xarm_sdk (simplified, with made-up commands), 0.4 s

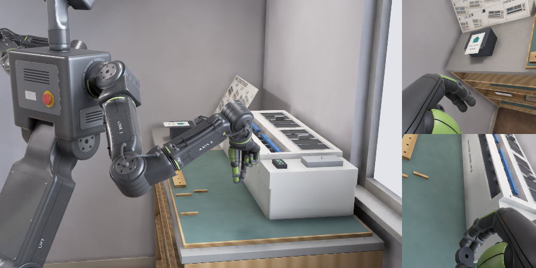R 176 -538 161, -1 1 -100, 94 33 0, 20, tips 15 29 124, 24 63 125, 6 65 125, -10 40 58, -21 40 52. L 408 249 250, 1 1 -100, -100 1 -1, 47, tips 15 -16 125, 24 -78 126, 6 -78 126, -10 -40 66, -21 -39 59. Base. Camera -948 -1238 639, 78 57 -26, 59 -80 1
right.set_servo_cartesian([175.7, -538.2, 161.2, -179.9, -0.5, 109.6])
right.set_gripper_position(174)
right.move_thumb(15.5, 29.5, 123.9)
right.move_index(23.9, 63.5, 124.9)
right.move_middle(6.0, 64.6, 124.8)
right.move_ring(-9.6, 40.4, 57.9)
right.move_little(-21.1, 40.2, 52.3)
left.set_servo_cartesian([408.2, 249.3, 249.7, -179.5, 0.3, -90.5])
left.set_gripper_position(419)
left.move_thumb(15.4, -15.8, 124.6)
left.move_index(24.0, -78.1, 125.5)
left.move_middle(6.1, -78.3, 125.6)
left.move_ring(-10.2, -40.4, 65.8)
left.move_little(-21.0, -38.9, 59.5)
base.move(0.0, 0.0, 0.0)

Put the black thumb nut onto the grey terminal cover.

right.set_servo_cartesian([250.7, -581.8, 200.0, -180.0, 0.0, 103.0])
right.set_gripper_position(41)
right.move_thumb(16.5, 49.0, 117.4)
right.move_index(22.5, 55.3, 122.2)
right.move_middle(5.9, 54.6, 120.8)
right.move_ring(-9.7, 41.3, 56.7)
right.move_little(-21.2, 41.1, 51.4)
left.set_servo_cartesian([408.4, 249.3, 249.6, -179.6, 0.3, -90.5])
left.set_gripper_position(418)
left.move_thumb(15.3, -15.4, 124.5)
left.move_index(24.0, -78.6, 125.5)
left.move_middle(6.0, -79.0, 125.7)
left.move_ring(-10.3, -40.5, 65.7)
left.move_little(-20.6, -38.9, 59.4)
base.move(0.1, 0.1, 0.0)
